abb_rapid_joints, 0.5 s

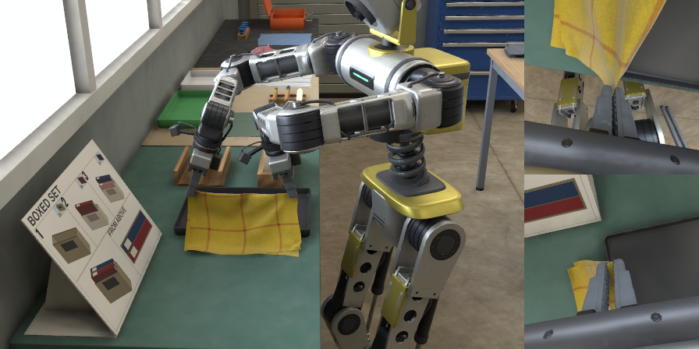R joints 74 38 -87 104 -124 87 -91, 486 -166 128, 31 -15 -94, -38 -92 2, 8. L joints 87 3 -105 102 -80 74 -107, 259 -62 127, -28 -1 -96, -37 -92 12, 2. Torso joints 464. Base. Camera 786 1311 826, -29 -87 -40, -95 32 -3
T_ROB_R: MoveAbsJ [73.6,38.0,-87.1,103.6,-124.1,86.8,-90.7], vmax, fine, tool0;
T_ROB_R: g_MoveTo 8.2;
T_ROB_L: MoveAbsJ [87.2,2.9,-104.5,102.3,-79.5,73.5,-106.6], vmax, fine, tool0;
T_ROB_L: g_MoveTo 2.4;
Set_torso [463.9];
Set_base [0.0,0.0,0.0];

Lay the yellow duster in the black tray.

T_ROB_R: MoveAbsJ [72.0,55.3,-87.3,113.7,-124.3,83.1,-95.8], vmax, fine, tool0;
T_ROB_R: g_MoveTo 0.0;
T_ROB_L: MoveAbsJ [84.6,-6.0,-104.1,101.2,-89.3,60.8,-98.3], vmax, fine, tool0;
T_ROB_L: g_MoveTo 4.0;
Set_torso [461.7];
Set_base [-0.1,0.0,0.0];
